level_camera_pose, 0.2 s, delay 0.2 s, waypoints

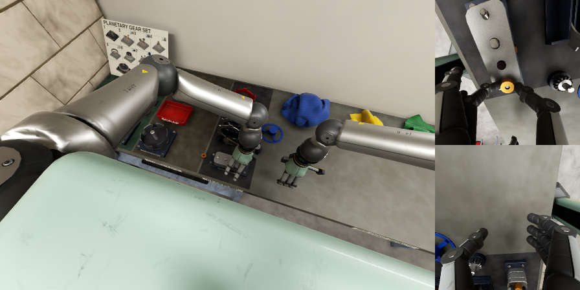R 298 707 234, 0 100 0, -32 0 -95, 70, tips 0 -45 145, 23 43 147, 0 43 147, -23 43 147. L 106 706 284, 0 100 1, 62 -1 78, 21, tips 0 20 144, 23 -83 143, 0 -18 146, -23 -81 144. Base. Head 19 62. Camera 1637, 0 88 47, 100 0 0
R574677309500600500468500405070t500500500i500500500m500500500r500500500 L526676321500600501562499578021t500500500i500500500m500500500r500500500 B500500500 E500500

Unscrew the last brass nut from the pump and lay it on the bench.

R574677309500600501468501405070 L527676321500600501482499598006t500493498i500502501m500511497r500503501
